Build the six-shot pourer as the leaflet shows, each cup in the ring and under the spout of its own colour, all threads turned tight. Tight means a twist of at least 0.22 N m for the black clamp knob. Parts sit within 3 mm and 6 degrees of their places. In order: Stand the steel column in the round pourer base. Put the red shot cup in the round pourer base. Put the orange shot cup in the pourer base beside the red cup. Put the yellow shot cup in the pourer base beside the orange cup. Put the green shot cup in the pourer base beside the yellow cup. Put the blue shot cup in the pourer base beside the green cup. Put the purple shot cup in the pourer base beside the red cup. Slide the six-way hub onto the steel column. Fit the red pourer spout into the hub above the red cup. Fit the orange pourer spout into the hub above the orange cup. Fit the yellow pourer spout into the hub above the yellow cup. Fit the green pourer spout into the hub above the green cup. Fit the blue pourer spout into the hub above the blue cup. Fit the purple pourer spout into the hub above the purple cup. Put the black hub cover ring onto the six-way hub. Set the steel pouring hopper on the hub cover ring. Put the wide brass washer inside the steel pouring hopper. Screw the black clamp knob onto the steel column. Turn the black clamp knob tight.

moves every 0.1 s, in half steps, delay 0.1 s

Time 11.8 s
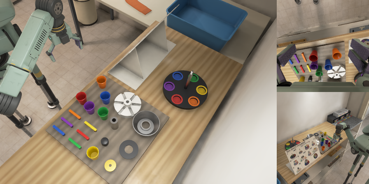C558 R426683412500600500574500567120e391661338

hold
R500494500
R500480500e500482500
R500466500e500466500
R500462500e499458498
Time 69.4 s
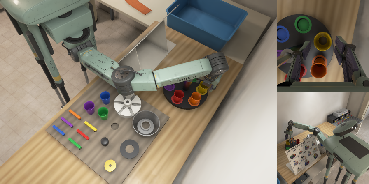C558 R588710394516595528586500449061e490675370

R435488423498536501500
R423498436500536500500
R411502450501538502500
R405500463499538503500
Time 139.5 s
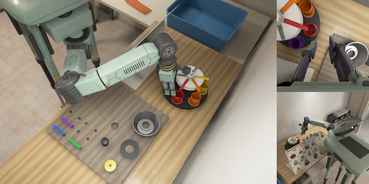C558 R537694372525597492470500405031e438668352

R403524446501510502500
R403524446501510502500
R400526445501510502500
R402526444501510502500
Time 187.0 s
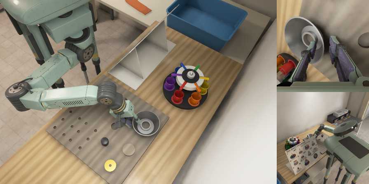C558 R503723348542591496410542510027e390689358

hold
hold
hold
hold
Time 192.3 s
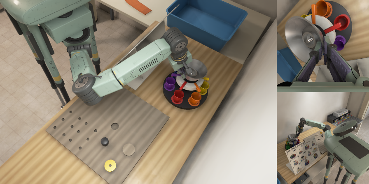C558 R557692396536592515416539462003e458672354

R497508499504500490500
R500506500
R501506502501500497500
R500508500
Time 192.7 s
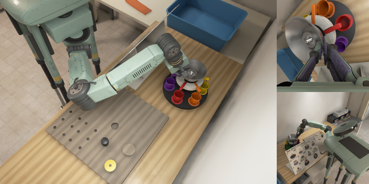C558 R557694396542589518419545464003e455675352

R500508500
R500506500
R500504500
R500502500
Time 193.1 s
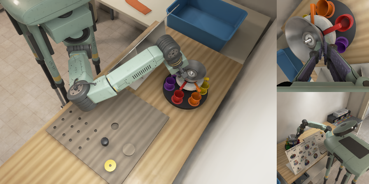C558 R557695396542589518419546464003e455676352

hold
hold
R500502500500500500514
hold
hold
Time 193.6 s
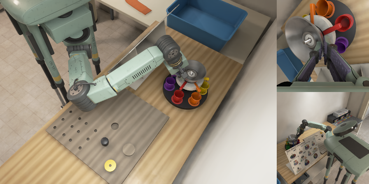C558 R557696396542589518419546464008e455676352

hold
hold
hold
R497494499
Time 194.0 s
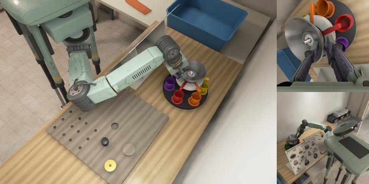C558 R557696396542589518419546464020e455676352

R492484497
R484466493
R474444489
R461434479499496503500
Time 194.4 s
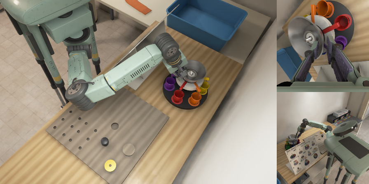C558 R554689394542589518419546464020e452673352

R449436464498490505500
R440456447497484508540e470496495
R433482430496480510540e466512490
R433510419494478511540e460524486
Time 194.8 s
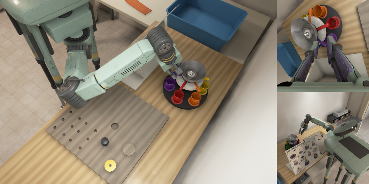C558 R542679384537591520421542455024e446671352

R434530416494478511540
R436538416492478512535e448508493
R436542416492476512500e440490500
R436540416492476512500e441484504
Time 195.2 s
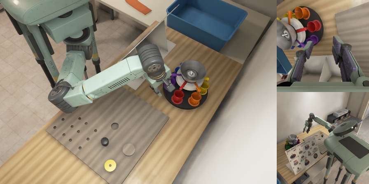C558 R529686367526594520427533441057e435674350

R438538415492478512500e451498502
R439538419491478510500e455492505
R439540417491478510500e455496505
R439538417488478509500e457494506
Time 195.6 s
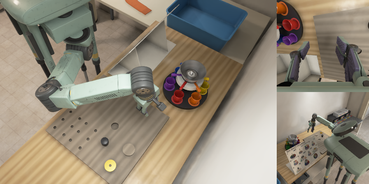C558 R516694350516597518436525428066e425673351

R438540415488478509500e462490509
R439538417488476509500e466496507
R439536419490476508500e471508503
R439538417490478506500e471494507
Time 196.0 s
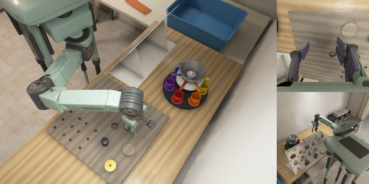C558 R501703330508599513449515415066e418673352

R438540415488478507500e469496508
R436538416485478506500e474504504
R439538417487476505500
R443536422489478504500
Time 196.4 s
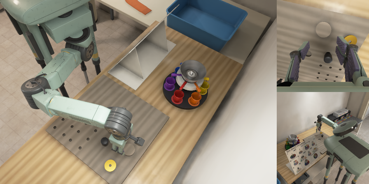C558 R490710315503600506462507408066e412674353

R448532430489482504500
R458526444491488504500
R470520458494492502500
R483512473
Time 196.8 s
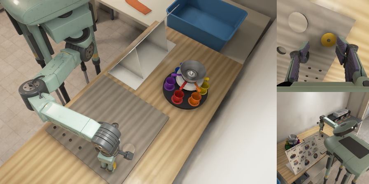C558 R481716303500600501471501404066e409677353

R490506487498498501500
hold
hold
hold
R503510501
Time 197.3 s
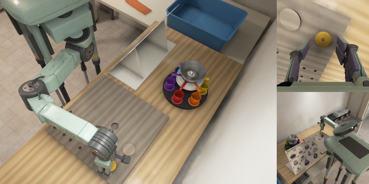C558 R479717301500600500472500404066e409677353

R503520501
R502532499
R500536500
R500530500
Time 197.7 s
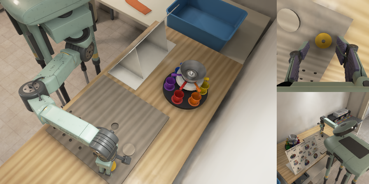C558 R480722301500600500472500404066e408680352

R500520500500500500467
R500512500
R500506500
hold
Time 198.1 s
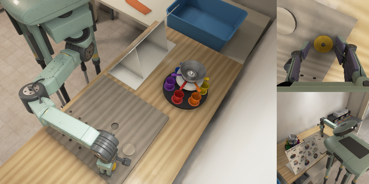C558 R480726301500600500472500404055e408681352

R500500500
hold
hold
R501486502
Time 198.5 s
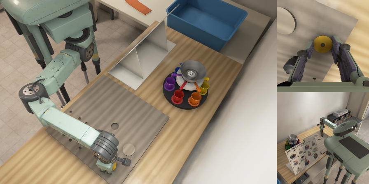C558 R480726301500600500472500404044e407681352

R507472506
R523454525500492500500
R542446546500482500500
R558444565500476500500
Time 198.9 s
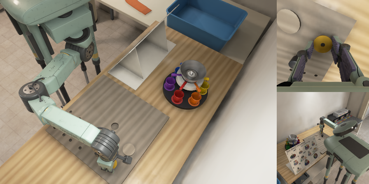C558 R484717306500600500478500403044e410677352

R566452575500472500500
R571458579500470500500
R571462581500470500500
R573464581502472499500
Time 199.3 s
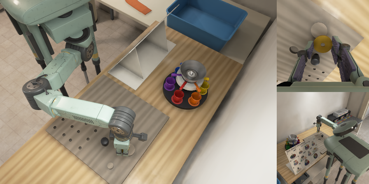C558 R497709320500600499496499400044e417672352

R573466581502472499500
R574466582502470499500
R574466582500470500500
R574468582500470500500
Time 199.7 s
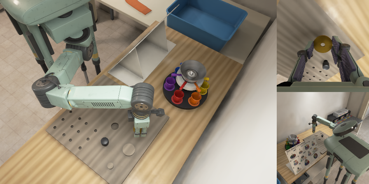C558 R512702337500600500517500401044e429667352

R577468584500470500500
R577466584502470499500
R575466584502470499500
R575466584500470500500
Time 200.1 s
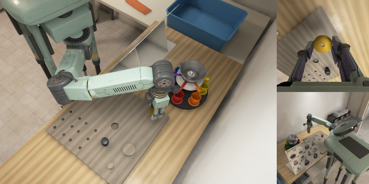C558 R530694356500600500540500408044e445663355

R575468584500470500500
R574468582500470500500
R573470581499470498500
R575470584499470498500
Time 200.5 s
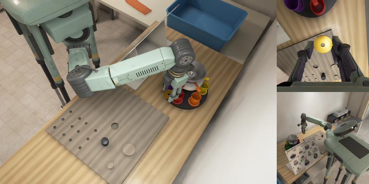C558 R543688372499600500557500418044e463659362

R577472585499470498500
R577478585502472499500
R575488584502472499500
R568506578499476498500
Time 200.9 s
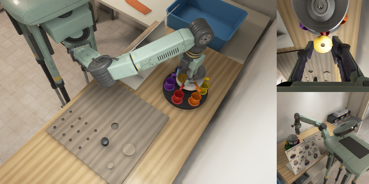C558 R559683389499600500573501432044e481657373

R559522567499482498500
R537530539499490498500
R515530516
R503520503
